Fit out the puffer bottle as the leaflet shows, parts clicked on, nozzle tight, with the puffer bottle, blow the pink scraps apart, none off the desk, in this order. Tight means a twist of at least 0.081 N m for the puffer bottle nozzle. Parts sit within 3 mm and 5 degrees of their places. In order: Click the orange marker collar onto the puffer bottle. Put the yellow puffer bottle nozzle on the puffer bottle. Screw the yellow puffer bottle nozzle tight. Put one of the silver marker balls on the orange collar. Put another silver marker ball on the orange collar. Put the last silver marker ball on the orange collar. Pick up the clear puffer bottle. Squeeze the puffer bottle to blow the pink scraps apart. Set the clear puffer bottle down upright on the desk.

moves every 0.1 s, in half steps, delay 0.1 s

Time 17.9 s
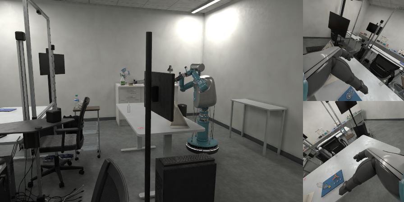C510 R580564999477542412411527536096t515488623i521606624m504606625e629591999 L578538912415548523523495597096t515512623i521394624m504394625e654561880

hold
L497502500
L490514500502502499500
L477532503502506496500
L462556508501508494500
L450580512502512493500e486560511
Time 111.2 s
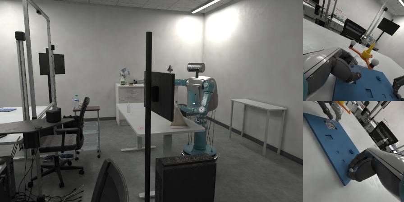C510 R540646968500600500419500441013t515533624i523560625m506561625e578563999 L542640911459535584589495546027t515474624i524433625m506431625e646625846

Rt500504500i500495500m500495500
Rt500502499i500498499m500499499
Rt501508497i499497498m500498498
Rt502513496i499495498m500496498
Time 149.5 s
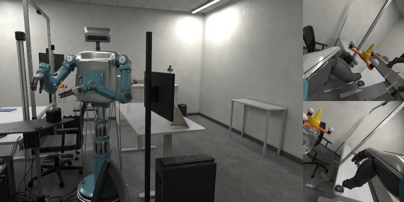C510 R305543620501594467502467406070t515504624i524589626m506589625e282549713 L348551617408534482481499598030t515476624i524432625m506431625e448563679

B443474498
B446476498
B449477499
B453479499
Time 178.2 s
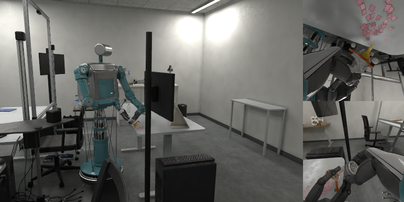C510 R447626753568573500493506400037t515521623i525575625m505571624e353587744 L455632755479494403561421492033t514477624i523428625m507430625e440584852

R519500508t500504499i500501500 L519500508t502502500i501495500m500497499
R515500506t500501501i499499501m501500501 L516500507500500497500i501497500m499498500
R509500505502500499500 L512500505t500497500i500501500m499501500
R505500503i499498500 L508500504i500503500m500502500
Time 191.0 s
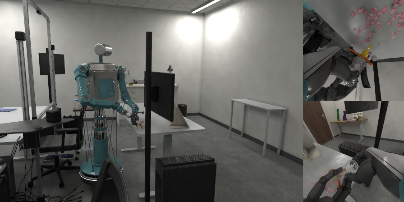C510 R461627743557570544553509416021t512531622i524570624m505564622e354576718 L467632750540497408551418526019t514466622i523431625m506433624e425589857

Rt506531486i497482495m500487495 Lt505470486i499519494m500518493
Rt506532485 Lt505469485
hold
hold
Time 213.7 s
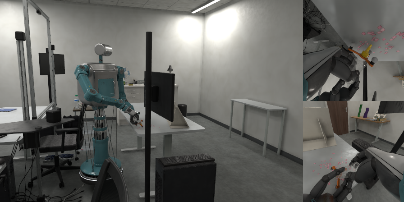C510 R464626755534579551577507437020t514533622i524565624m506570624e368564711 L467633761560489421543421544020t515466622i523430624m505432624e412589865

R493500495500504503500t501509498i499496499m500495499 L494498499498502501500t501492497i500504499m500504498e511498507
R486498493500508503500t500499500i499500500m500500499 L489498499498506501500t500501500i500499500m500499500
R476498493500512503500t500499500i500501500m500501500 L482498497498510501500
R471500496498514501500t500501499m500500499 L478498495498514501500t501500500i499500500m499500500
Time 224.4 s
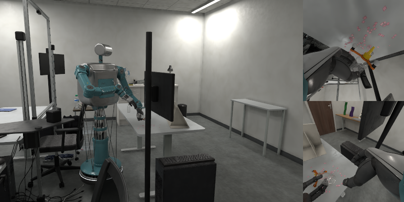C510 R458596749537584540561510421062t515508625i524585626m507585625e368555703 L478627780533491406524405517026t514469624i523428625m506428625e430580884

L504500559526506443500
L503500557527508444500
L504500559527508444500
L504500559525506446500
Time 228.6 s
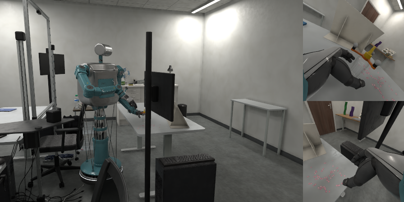C510 R458596749537584540561510421062t515508625i524585626m507585625e368555703 L480639821524529407403498474075t515497624i524407625m507408625e396582884

Lm500503500
hold
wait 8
L498498507
L494494521
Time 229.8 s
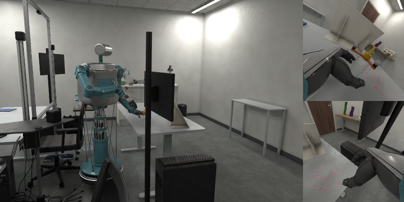C510 R458596749537584540561510421062t515508625i524585626m507585625e368555703 L480639822524529407403498474070t515496624i523411625m506411625e395582884

L491488536
L490486544
L488482551
L484476557
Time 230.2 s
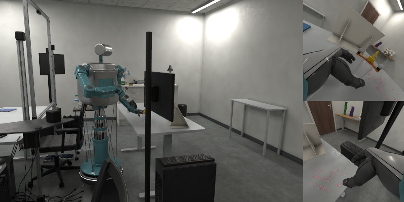C510 R458596749537584540561510421062t515508625i524585626m507585625e368555703 L478636831524529407403498474070t515496624i523411625m506411625e393578890

L483466558
L484456560
L486456553
L490466539
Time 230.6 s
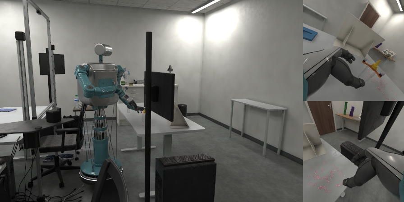C510 R458596749537584540561510421062t515508625i524585626m507585625e368555703 L474628843524529407403498474070t515496624i523411625m506411625e389569900

L495480522
hold
L498498501
hold
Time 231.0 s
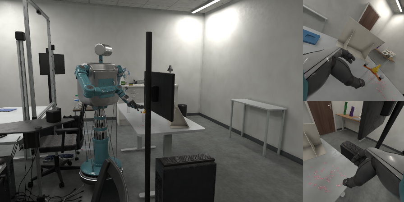C510 R458596749537584540561510421062t515508625i524585626m507585625e368555703 L474625845524529407403498474070t515496624i523411625m506411625e388567902

L500500500
hold
hold
hold
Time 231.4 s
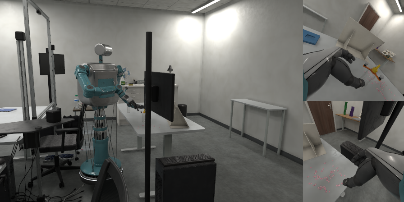C510 R458596749537584540561510421062t515508625i524585626m507585625e368555703 L474625846524529407403498474070t515496624i523411625m506411625e388567902

hold
hold
hold
hold
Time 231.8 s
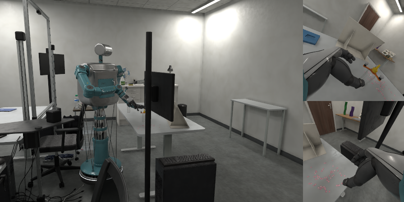C510 R458596749537584540561510421062t515508625i524585626m507585625e368555703 L474625846524529407403498474070t515496624i523411625m506411625e388567902

done
